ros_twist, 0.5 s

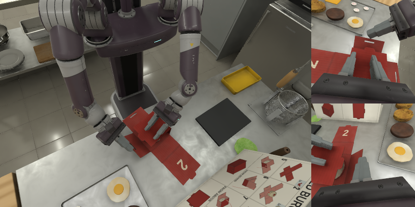R 548 -264 68, 70 37 -61, 49 -87 3, 0. L 536 -157 82, 22 -74 -64, -96 -29 0, 39. Base. Camera 744 -300 714, -43 29 -85, 47 88 6

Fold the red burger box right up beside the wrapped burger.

right_twist: {linear: {x: -0.017, y: 0.060, z: 0.032}, angular: {x: 0.02, y: 0.02, z: -0.02}}
right_gripper: {position: 0.000}
left_twist: {linear: {x: 0.000, y: 0.000, z: 0.000}, angular: {x: 0.00, y: 0.00, z: 0.00}}
left_gripper: {position: 0.039}
cmd_vel: {linear: {x: 0.000, y: 0.000}, angular: {z: 0.000}}
